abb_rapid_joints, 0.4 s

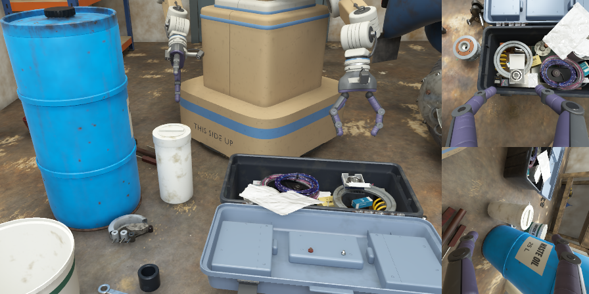R joints 25 25 -64 98 4 -27 17, 382 -13 287, 52 61 -60, 34 50 80, 126, tips 0 -75 146, 0 73 147. L joints -13 -6 49 112 -31 -55 122, 209 514 255, 28 31 -91, 69 -72 -4, 68, tips 0 43 146, 0 -42 147. Torso joints 75. Camera 1055 946 684, -59 -66 -47, -74 67 -2
T_ROB_R: MoveAbsJ [25.3,24.7,-64.4,97.9,3.7,-27.5,16.9], vmax, fine, tool0;
T_ROB_R: g_MoveTo 126.1;
T_ROB_R: Set_thumb [0.0,-74.5,146.1];
T_ROB_R: Set_index [0.0,73.2,147.0];
T_ROB_L: MoveAbsJ [-12.7,-6.4,48.8,112.5,-31.1,-55.4,122.1], vmax, fine, tool0;
T_ROB_L: g_MoveTo 67.5;
T_ROB_L: Set_thumb [0.0,42.6,145.8];
T_ROB_L: Set_index [0.0,-41.5,146.6];
Set_torso [75.3];

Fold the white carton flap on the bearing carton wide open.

T_ROB_R: Set_thumb [0.0,-74.4,146.1];
T_ROB_R: Set_index [0.0,73.5,146.9];
T_ROB_L: MoveAbsJ [-12.7,-6.4,49.4,112.9,-32.6,-55.7,123.2], vmax, fine, tool0;
T_ROB_L: g_MoveTo 67.8;
T_ROB_L: Set_thumb [0.0,42.8,145.8];
T_ROB_L: Set_index [0.0,-41.6,146.6];
